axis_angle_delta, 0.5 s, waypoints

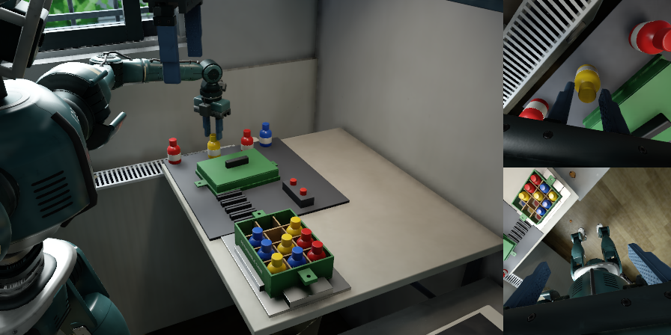R 351 -25 1410, 0 0 -100, 0 -100 0, 110. L 221 689 952, 0 0 -100, 90 -44 0, 36. Base. Camera 529 -637 1597, -12 86 -49, 99 13 -1

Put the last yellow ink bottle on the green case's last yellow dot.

right position: 0.0 0.0 0.0
left position: 0.0 -0.1 -0.6; rotation: 0.31 -0.92 0.24 0.1; gripper: 1.9
base: 0.0 0.0 0.0
